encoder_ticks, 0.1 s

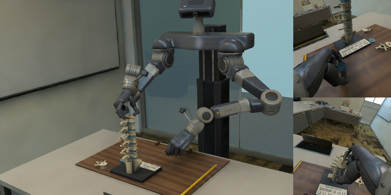R joints 8 61 -41 79 27 -80 55, 635 5 270, 11 41 -91, 99 -12 6, 27, tips 16 18 107, 16 76 108, 6 43 69, -10 42 59, -21 39 54. L joints 63 60 -107 101 47 -38 52, 482 114 67, -6 -42 -91, -99 13 0, 18, tips 17 -23 107, 17 -69 108, 6 -44 68, -10 -40 61, -21 -40 54. Torso joints 556. Base. Camera 1765 1023 780, -75 -61 -27, -62 78 -6
2137,2737,1577,2952,2353,1143,2670,27,16,18,107,16,76,108,6,43,69,-10,42,59,-21,39,54,2762,2735,828,3199,2586,1616,2639,18,17,-23,107,17,-69,108,6,-44,68,-10,-40,61,-21,-40,54,556,0,0,2048

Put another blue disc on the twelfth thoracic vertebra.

2155,2751,1589,2969,2374,1117,2657,27,16,18,106,16,77,108,6,43,74,-10,40,64,-21,40,56,2709,2793,901,3223,2639,1555,2670,3,17,-27,105,18,-63,106,6,-44,66,-10,-41,58,-21,-40,52,557,0,0,2048
